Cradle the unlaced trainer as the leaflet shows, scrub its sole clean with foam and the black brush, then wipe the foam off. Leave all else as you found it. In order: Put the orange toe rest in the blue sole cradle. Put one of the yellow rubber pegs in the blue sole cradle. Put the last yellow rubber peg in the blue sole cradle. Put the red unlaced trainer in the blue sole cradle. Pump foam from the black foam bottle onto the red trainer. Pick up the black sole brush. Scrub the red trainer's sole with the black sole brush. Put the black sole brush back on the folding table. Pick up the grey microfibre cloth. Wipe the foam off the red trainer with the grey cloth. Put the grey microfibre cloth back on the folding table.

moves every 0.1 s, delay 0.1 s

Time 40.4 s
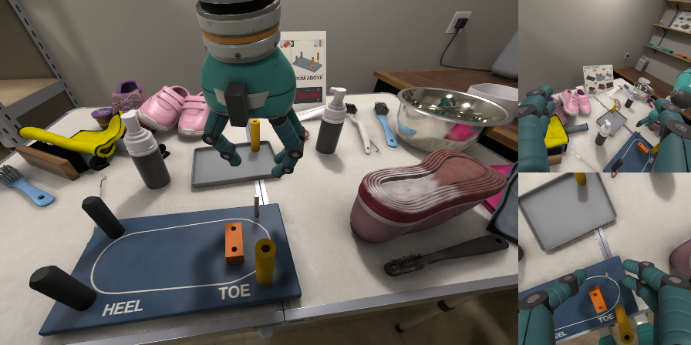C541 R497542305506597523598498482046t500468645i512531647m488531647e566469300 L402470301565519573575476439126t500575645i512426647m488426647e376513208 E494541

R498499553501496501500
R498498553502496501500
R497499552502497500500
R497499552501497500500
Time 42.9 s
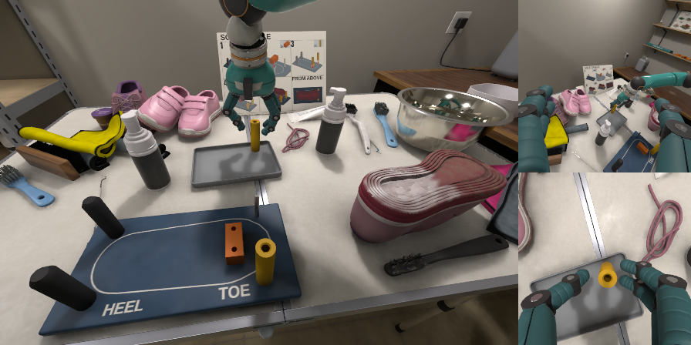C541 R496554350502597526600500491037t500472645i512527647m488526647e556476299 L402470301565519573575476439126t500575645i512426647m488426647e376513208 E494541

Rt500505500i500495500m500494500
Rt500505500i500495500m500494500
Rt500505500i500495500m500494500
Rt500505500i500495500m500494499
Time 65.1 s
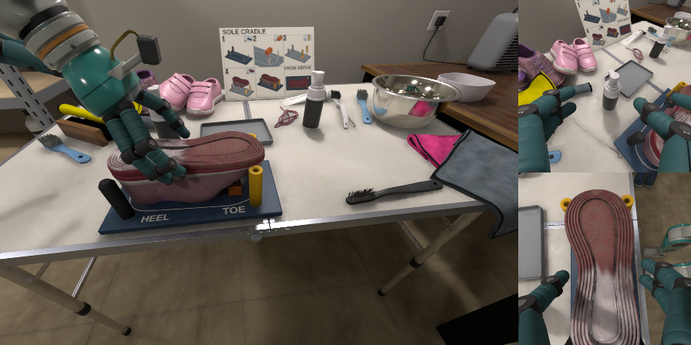C541 R467542311547588507512501401092t500445645i512554647m488554647e506468281 L426520337548553570582500443075t500547645i512455646m488455646e386519228 E494541

R508471498500490501500
R510477496500482502500
R511481496501476503500
R511483496501473504500
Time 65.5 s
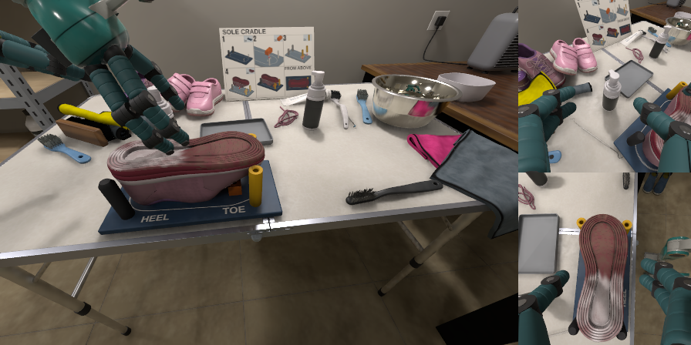C541 R470529310543589514527502404092t500445645i512554647m488554647e515456289 L426520337548553570582500443075t500547645i512455646m488455646e386519228 E494541

R512484496501473504500
R514485496501473504500
R515486495501473504500
R515486495501473504500
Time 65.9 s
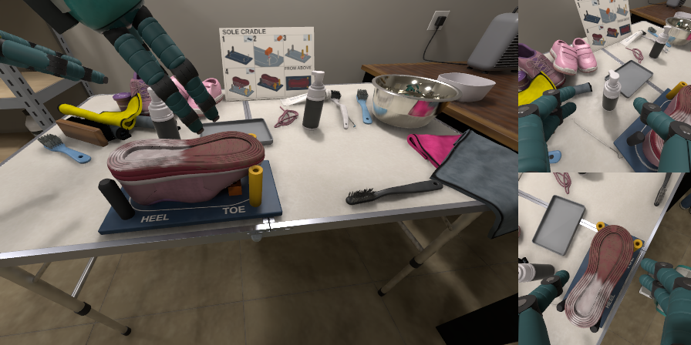C541 R475522309528591532564507423092t500445645i512554647m488554647e530445295 L426520337548553570582500443075t500547645i512455646m488455646e386519228 E494541

R515486495500472504500
R515485496500472504500
R516485496501473504500
R516486496501473504500
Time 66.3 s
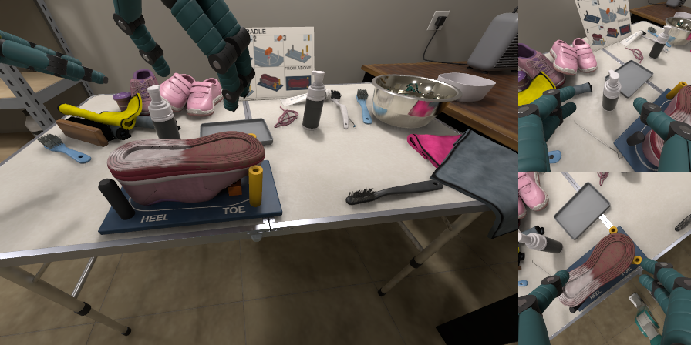C541 R481515307506591540589513457092t500445645i512554647m488554647e547438298 L426520337548553570582500443075t500547645i512455646m488455646e386519228 E494541

R515487497501473504500
R515486497501473504500
R516486497501473504500e547492491
R516486497501473504500
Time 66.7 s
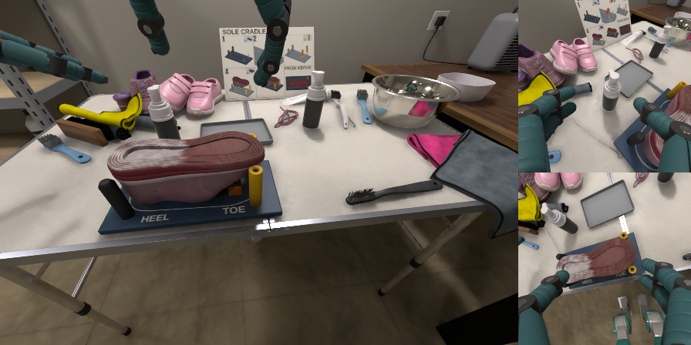C541 R487509305482590540598520498092t500445645i512554647m488554647e568435297 L426520337548553570582500443075t500547645i512455646m488455646e386519228 E494541

R516486497501472504500
R516487498501472504500
R515486498501473504500
R515486497501472504500
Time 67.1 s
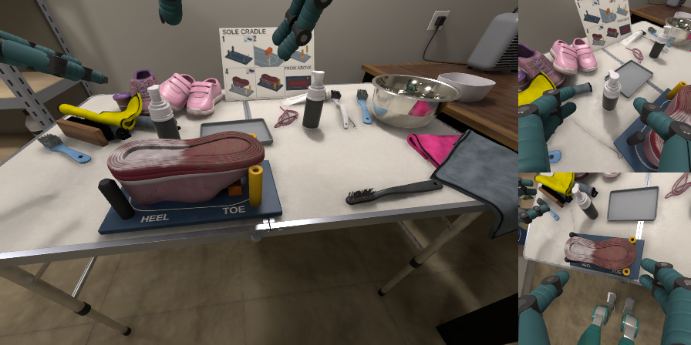C541 R494503304462587530589526538092t500445645i512554647m488554647e589433290 L426520337548553570582500443075t500547645i512455646m488455646e386519228 E494541

R515486498501472504500
R515486499501472504500
R514486498501472504500
R512488498501476504500e515506490
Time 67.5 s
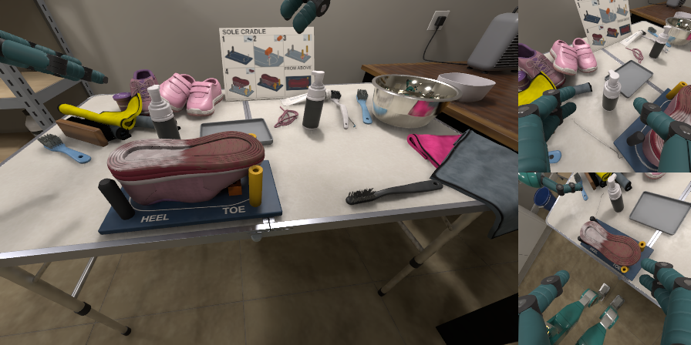C541 R500496302447584512563530571092t500445645i512554647m488554647e604435282 L426520337548553570582500443075t500547645i512455646m488455646e386519228 E494541

R509492498501482503500
R505495499501489502500
hold
hold
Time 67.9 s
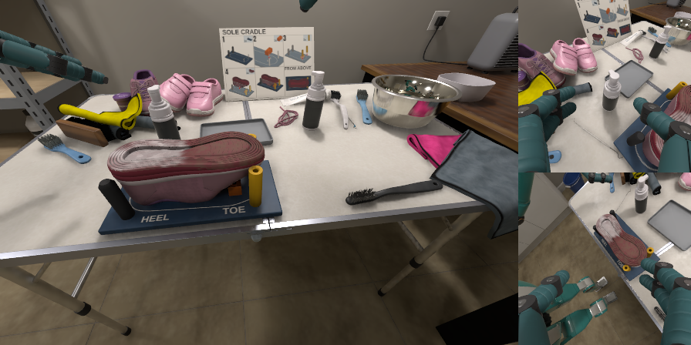C541 R504492301442581498540531586092t500445645i512554647m488554647e609437279 L426520337548553570582500443075t500547645i512455646m488455646e386519228 E494541

Rt500503500i500499500m500498500 L504508503
Rt500506500i500495500m500495500 L509518506
Rm500495500 L515528509
Ri500495500m500495500 L518535512
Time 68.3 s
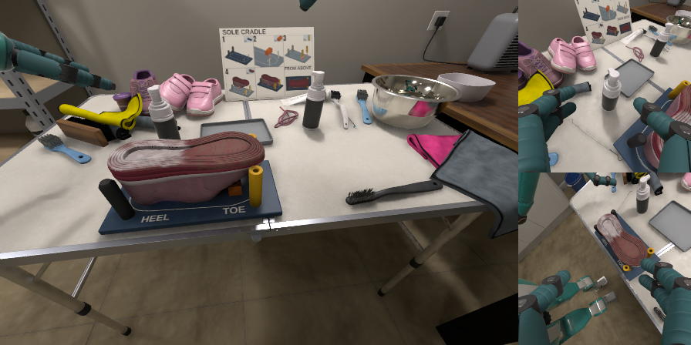C541 R504492301442581497540531586088t500448645i512553647m488552647e609437279 L428524338548553570582500443075t500547645i512455646m488455646e388521228 E494541

Ri500495500m500495500 L520538513500499500500
Rt500501500i500495500m500495500 L520537514e523514506
Rt500502500i500495500m500495500 L518529515
Rt500503500i500495500m500495500 L515521516
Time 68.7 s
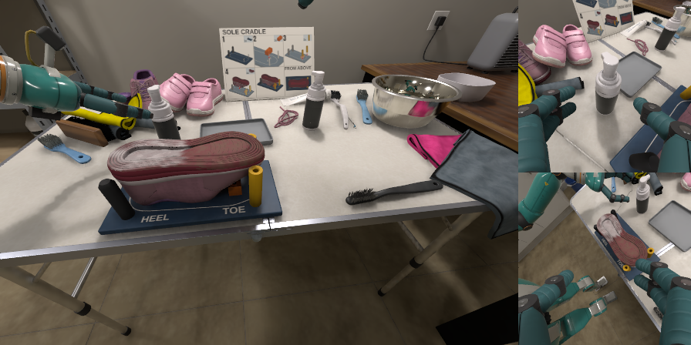C541 R504492301442581498540531586079t500451645i512547647m488546646e609437279 L436540344548553570583500444075t500547645i512455646m488455646e397526231 E494541

Rt500504500i500495500m500495500 L513515517
Ri500495500m500495500 L512512516
Rt500504500i500495500m500495500 L510509513
Rt500505500i500495500m500495500 L506506510
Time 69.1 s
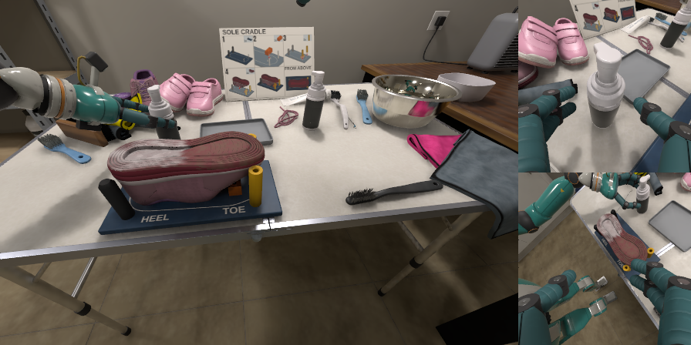C541 R504492301442581498540531586070t500454645i512541647m488540646e609437279 L443548351548553570583500444075t500547645i512455646m488455646e403527237 E494541

Rt500505500i500495500m500495500 L503503505
Rt500505500i500495500m500495500
Rt500505500i500495500m500495500
Rt500505500i500495500m500495500 L500500500
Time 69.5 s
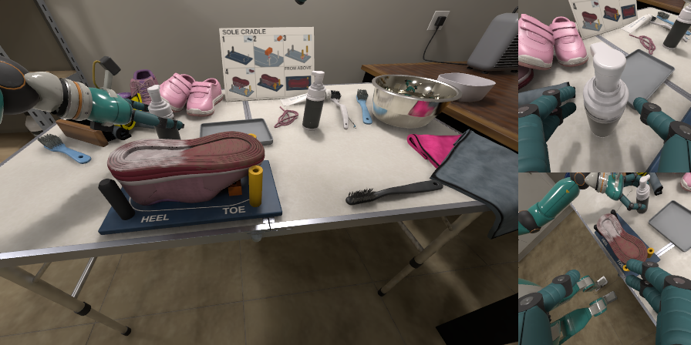C541 R504492301442581497540531586058t500460645i512535647m488535647e609437279 L444549354547553570583500444075t500547645i512455646m488455646e405527239 E494541

Rt500505500i500495500m500495500
Rt500505500i500495500m500495500
Rt500505500i500495500m500495500
Rt500505500i500495500m500495500 L500500499
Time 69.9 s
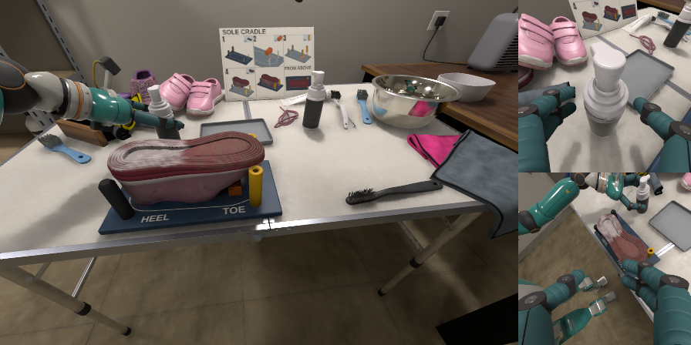C541 R504492301442581497540531586047t500466645i512530647m488529647e609437279 L444549354547553570583500444075t500547645i512455646m488455646e405527239 E494541

Rt500505500i500495500m500495500
Rt500505500i500495500m500495500
Rt500505500i500495500m500495500
Rt500505500i500495500m500495500
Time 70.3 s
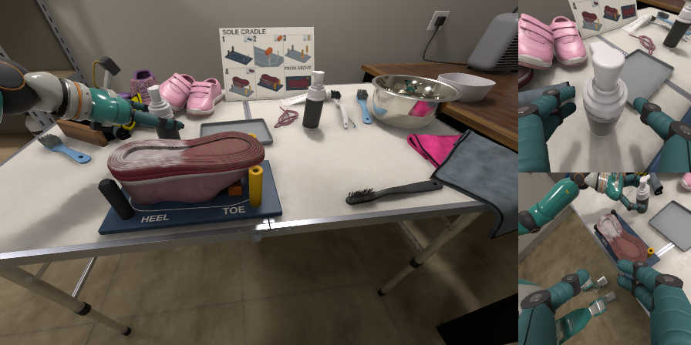C541 R504492301442581497540531586035t500472645i512524647m488523647e609437279 L444549354547553570583500444075t500547645i512455646m488455646e405527239 E494541

Rt500504500i500495500m500495500
Rt500505500i500495500m500495500
Rt500504500i500495500m500495500
Rt500504500i500495500m500495500
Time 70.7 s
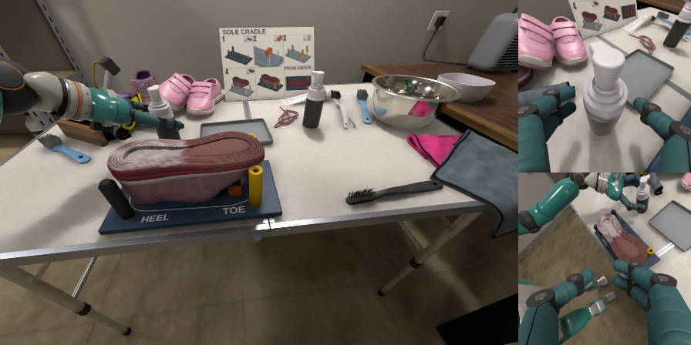C541 R504492301442581497540531586023t500478645i512518647m488517647e609437279 L444550354547553570583500444075t500547645i512455646m488455646e405527239 E494541

Rt500504500i500495500m500495500
Rt500504500i500495500m500496500 Lt500497500i500503500m500503500
Rt500504500 Lt500494500i500505500m500505500
Rt500504500 Li500505500m500505500
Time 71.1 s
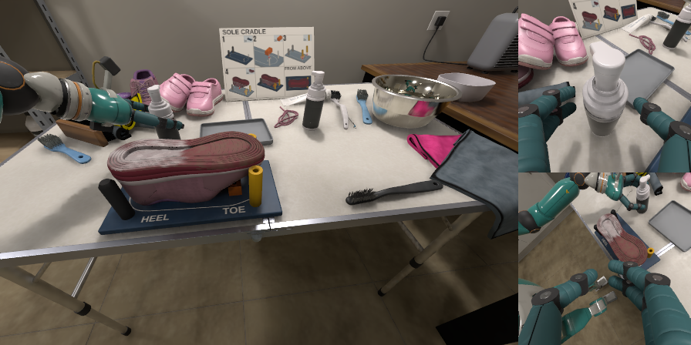C541 R504492301442581498540531586012t500483645i512512647m488512647e609437279 L444549354547553570583500444074t500546645i512455646m488455646e405527239 E494541

Rt500504500 Lt500495500i500505500m500505500
Rt500501499i500498499m500498499 Lt500495500i500505500m500505500
Rt500504498i500495498m500495498 Lt500495500i500505500m500505500
Rt500501500i500499500m500499500 Lt500495500i500505500m500505500
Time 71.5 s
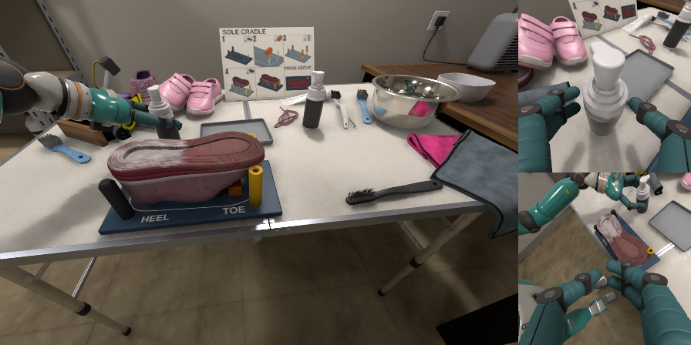C541 R504492301442581497540531586006t500487645i512510647m488510646e609437279 L444549354547553570583500444061t500539645i512461646m488461646e405527239 E494541

Rt500504499i500498499m500498499 Lt500495500i500505500m500505500
Rt500507497i500495498m500495498 Lt500495500i500505500m500505500
Rt500508497m500494498 Lt500495500i500505500m500505500
Rt500497502i500504501m500504501 Lt500495500i500505500m500505500
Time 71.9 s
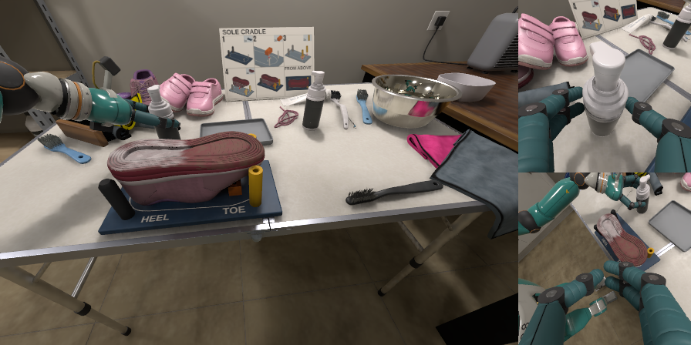C541 R504492301442581497540531586000t500491643i512506645m488506645e609437279 L444549354547553570583500444049t500533645i512467647m488467647e405527239 E494541

Rm500506502 Lt500496500i500505500m500505500
Ri500505502m500505502 Lt500501500i500505500m500501500
Lt500498500i500501500m500502500
Lt500488497i500507498m500509498
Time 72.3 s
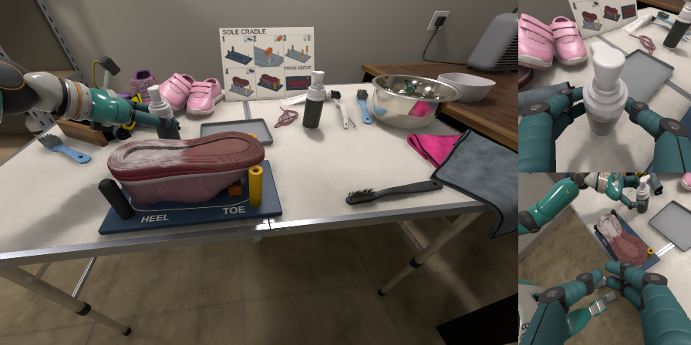C541 R504492301442581497540531586003t500489645i512509646m488509646e609437279 L444549354547553570583500444043t500531645i512471647m488470647e405527239 E494541

Lt500479493i500514496m500515496
Lt500476492i500518495m500519495
hold
Lt500478492i500518495m500519495
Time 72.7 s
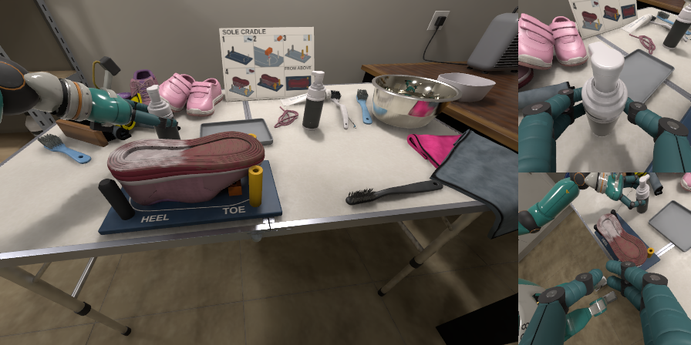C541 R504492301442581497540531586004t500489645i512510647m488510647e609437279 L444550354547553570583500444037t500527645i512474646m488472646e405527239 E494541

L500495500
L500488500
L500477501
L500469501e496495505
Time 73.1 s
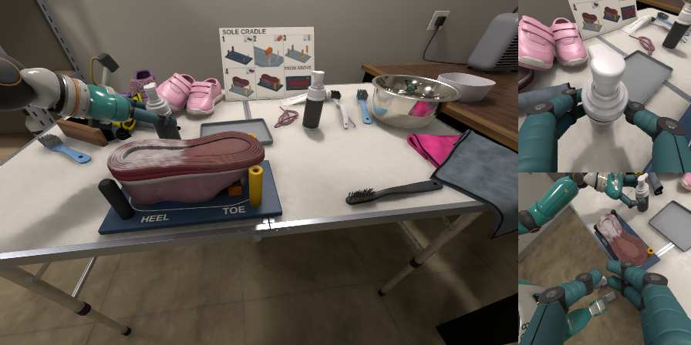C541 R504492301442581497540531586004t500489645i512510647m488510647e609437279 L444547353547553570583500444031t500524644i512478645m488475646e404527239 E494541

L499461501t500479493i500514496m500518495e495493508
L500454500e493490511
L501451497
L503454493
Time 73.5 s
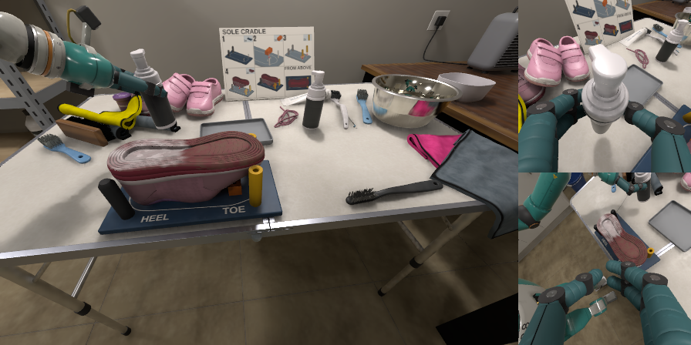C541 R504492301442581497540531586004t500489645i512510647m488510647e609437279 L444530353547553570583500444028t500522644i512479645m488476646e401523243 E494541

L507465481498504501500
L512479467494509501500e488493497
L515491458492511501500e489497492
R499500500 L516497456493511501500e490499489
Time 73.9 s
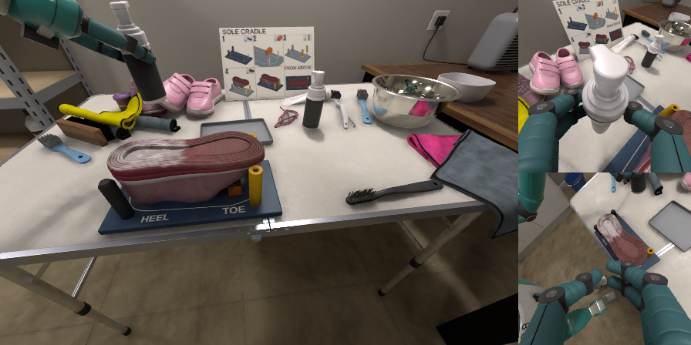C541 R504492301442581497540531586004t500489645i512510647m488510647e609437279 L447515345551557565579499439027t500522644i512480645m488477646e396519244 E494541

R493500499 L517500455493510501500e491500488
R486500498500499499500 L516500455492510502500e492499489
R476500497 L516500455492511502500e493499491
R467500496 L517500456493511501500
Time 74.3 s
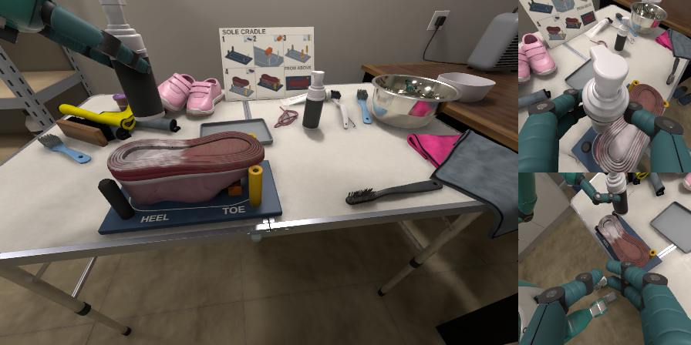C541 R501492301442582497539531587004t500489645i512510647m488510647e606437281 L454515324557565550570494429026t500522644i512480645m488477646e392519239 E494541

R464501496 L517501456492511501500
R464500496 L517500456492511501500
R470500496500499500500e472496513 L514500463494509501500
R478500497e478494508 L510500473495506501500
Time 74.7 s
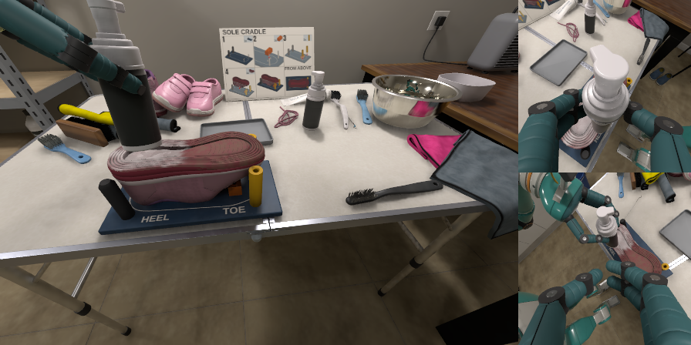C541 R486492299443582497539531587004t500489645i512510647m488510647e593436289 L462515304563571533558487419026t500522644i512480645m488477646e389518236 E494541

R488500498e488497504 L506500485497504500500
hold
R500500500 L501500499
hold
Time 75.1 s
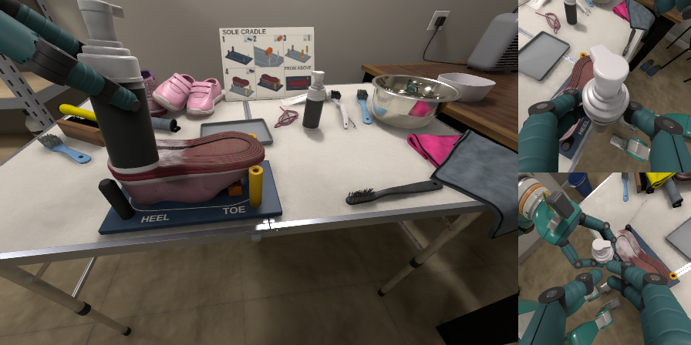C541 R480492298443582496538531587004t500489645i512510647m488510647e587435292 L465516297564572526553484417026t500522644i512480645m488477646e389518235 E494541

R499500500 L500500500
R492501501
R482501502 L500500500499500500500
R476501502
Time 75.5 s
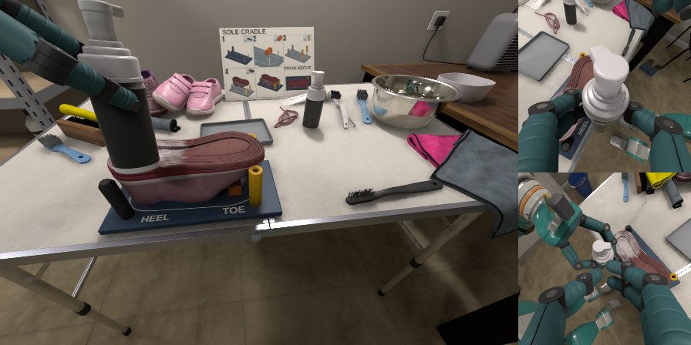C541 R478492299443582496538531587004t500489645i512510647m488510647e585435292 L465516296564572526553484417026t500522644i512480645m488477646e389518235 E494541

R475501502
R476501503
R477502503501501501500
R485508501
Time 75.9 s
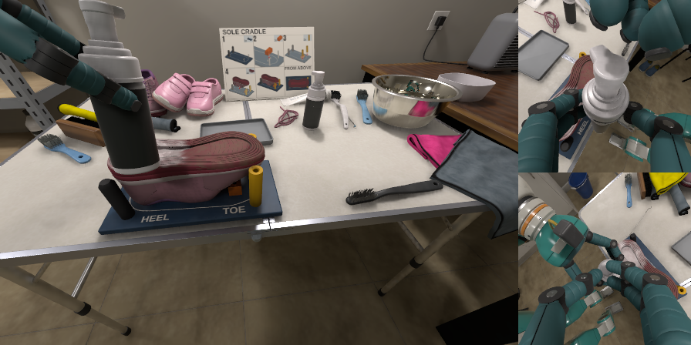C541 R468493300443582496538531587004t500489645i512510647m488510647e575436296 L465516296564573526553483417026t500522644i512480645m488477646e389518235 E494541

R494517500
R499521499500500500500 L501499500
R501522498m500504502
R501517498m500507504
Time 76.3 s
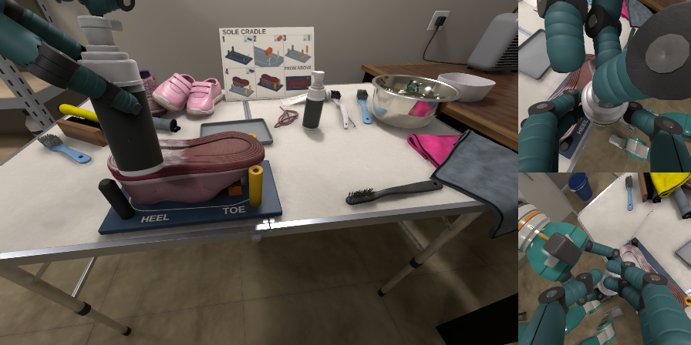C541 R463498300442581497539530587002t500489645i512510647m488504644e571438297 L465516296564573525553483417026t500521644i512480645m488477646e389518235 E494541

R501510498m500511505
R502494498m500514507e500493498
R502477500m500516508e502486496
R501479507m500516507e500492498 L498495507
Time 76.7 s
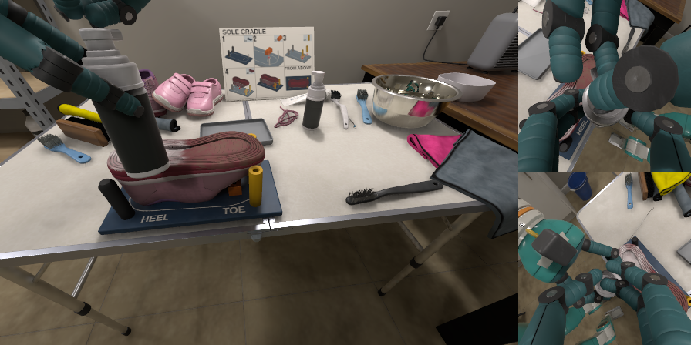C541 R463499300442581497539531587000t500489645i512510647m488503643e571438297 L465517296564573525553483417027t500522645i512480645m488477646e389519235 E494541

R499493515m500513505e498502501 L497499515
R498500520e497506502 L497501519
R498501519m500504501 L497500519
R499509512m500502500 L498500512
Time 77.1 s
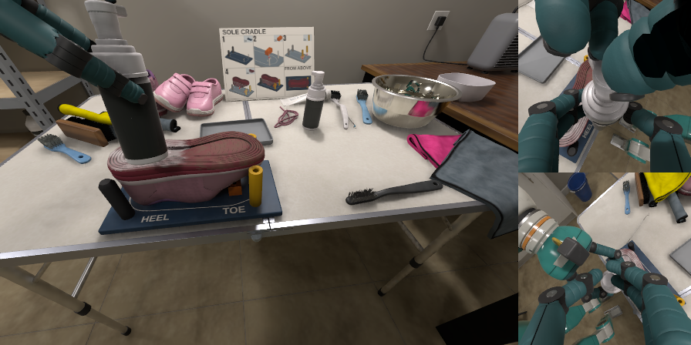C541 R463493306442582497539530587008t500489645i512510647m488516649e570437297 L464516302564572525553483417026t500521645i512480645m488477646e390517238 E494541

R499517503m500499499
R500521498m500499500
R500522497m500499500
R500518497
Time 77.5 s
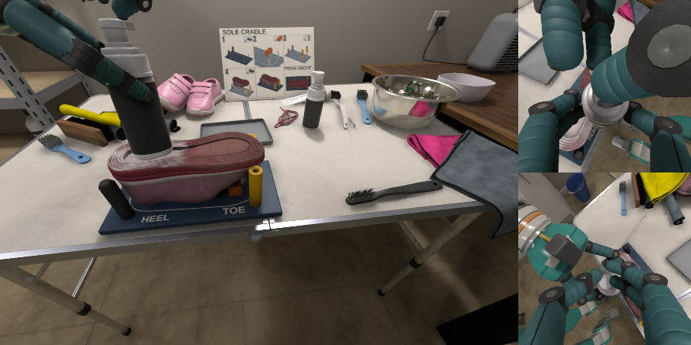C541 R462498309442581498539530587006t500489645i512510647m488512647e569441298 L464517305564573525553483417026t500522645i512480645m488477646e390517240 E494541

R501511497m500503502
R501495497 L499493502
R502479497m500507504 L500493502t500480491i500513495
R508480500m500507504 L505494503
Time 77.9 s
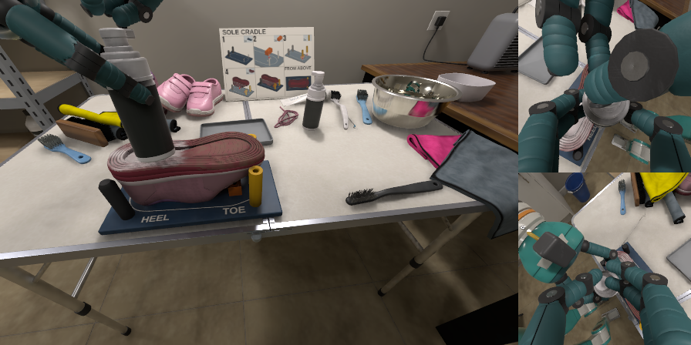C541 R462498309442581498539530587003t500489645i512510647m488508645e569441298 L464517305564573525552483417026t500522645i512480645m488477646e390517240 E494541

R515493503 L513498504e510502511
R519499504 L518500505e513504513
R519500504m500501500 L519500505
R512507502m500499500e510501498 L512499503
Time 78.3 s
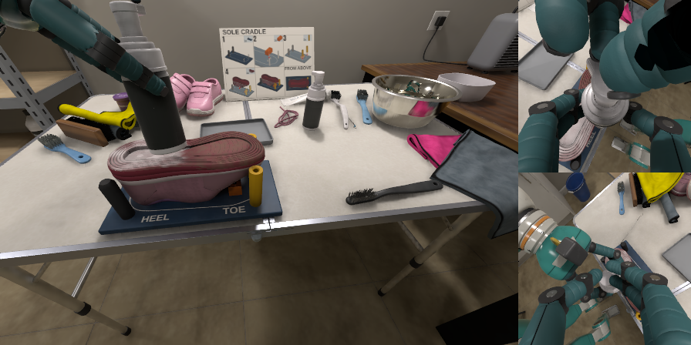C541 R468493310442582497539530587006t500489645i512510647m488514649e574439297 L469516306564573526553483417026t500521644i512480645m488477646e394517244 E494541

R504517500e503504500
R499522499m500499500 L500499500
R499523498m500501500
R500518497
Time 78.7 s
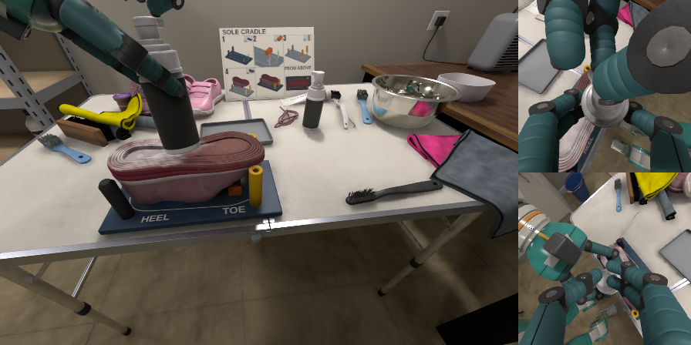C541 R471498311442581498539530587004t500489645i512510647m488508646e577441296 L472516307564573525553483417026t500521644i512480645m488477646e396518245 E494541

R501510497m500506503
R501495497m500509504
R501479498m500510505
R500480499m500510505
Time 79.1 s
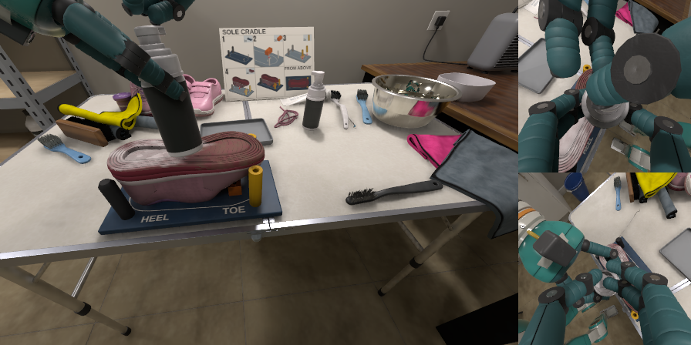C541 R471498311442581498539530587002t500489645i512510647m488505644e577441296 L472517307564573525553483417026t500521644i512481645m488477646e396518245 E494541

R500492500m500508503
Rm500505502
hold
R500500499m500501500 L500500499500500501500
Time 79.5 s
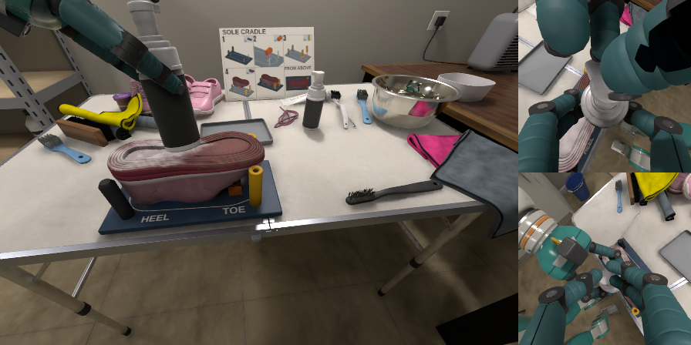C541 R471493311442582497539530587006t500489645i512510647m488514648e577439296 L472516307564572526553483417025t500521644i512481645m488477646e396517246 E494541

R501500492 L501499492496501505500
R502500483m500499499 L503498483492502510500
R503499479m500496499 L504497479490502513500e499480522
R503500478499500500500m500496499 L504497479490502513500e496475524
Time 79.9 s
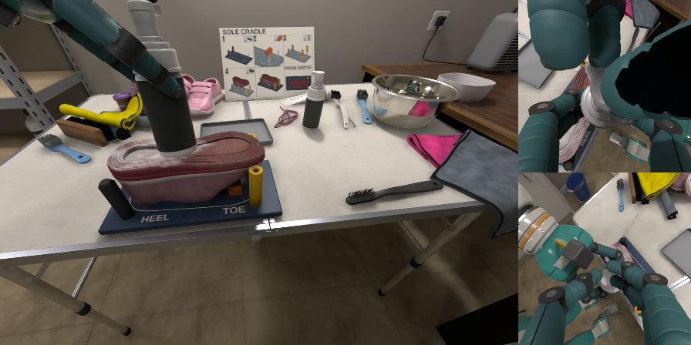C541 R471493307442582497539530587007t500489645i512510647m488514648e578438295 L473516303558579520553482417025t500521644i512481645m488477646e396514249 E494541

R502507485m500497499 L502498486493502509500e496481517
R500517494m500498499 L500500495e499492507
R499522498
R499522498e495507503
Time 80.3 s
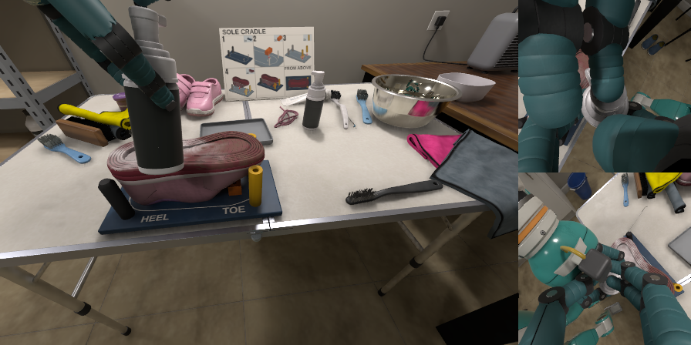C541 R472496301442581497539531587004t500489645i512510647m488509646e579438295 L473516297547587511554481418025t500521644i512481645m488477646e394507256 E494541

R500517497m500504502
R501510497m500507504
R502494498m500509505
R502478499m500511506
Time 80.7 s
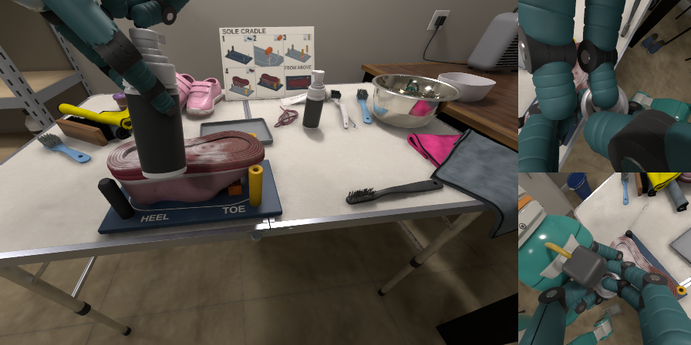C541 R471500301442581497539531587001t500489645i512510647m488503643e579439296 L473517297547587510553481418025t500521644i512481645m488477646e394508256 E494541

R507480500m500510505 L507494503
R515493501m500507503 L515497503
R520500503m500504502 L519500502
R520501503m500501501 L520500502
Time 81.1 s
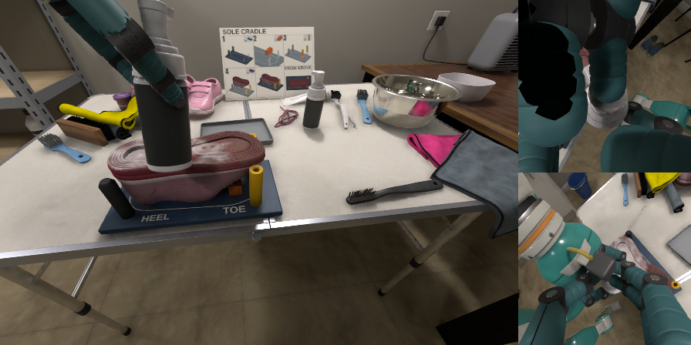C541 R475493301442582497539531587006t500489645i512510647m488513648e583436294 L477515298548587511553481418025t500521644i512481645m488477646e397507258 E494541

R512507501 L513499501
R504516499m500499499
R499522498m500500499e498506502
R499523498m500501500 L499498501500500500500
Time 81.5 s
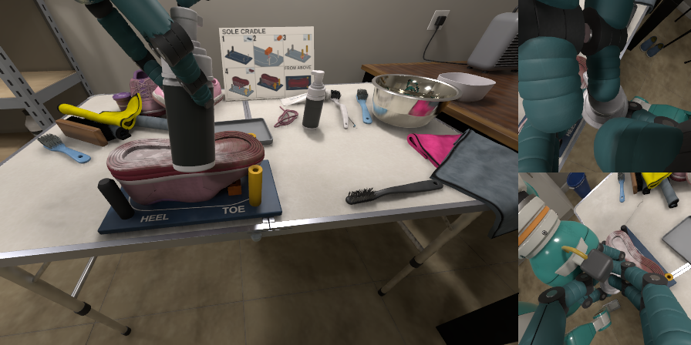C541 R481496302442581497539531587005t500489645i512510647m488511647e588438292 L482516298548587511553481418025t500521644i512481645m488477646e401507261 E494541

R500517497 L500496501
R501511497m500506503
R500494497m500508504
R500478499m500509505 L499493503
